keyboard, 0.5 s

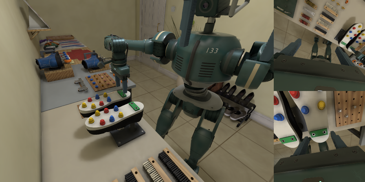R -77 336 590, 1 100 0, -53 1 85, 70. L 136 46 225, 0 100 0, -74 0 68, 110. Base. Camera 527, 0 52 86, 100 -1 0

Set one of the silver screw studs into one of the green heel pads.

R> a60 r9 w50 x44
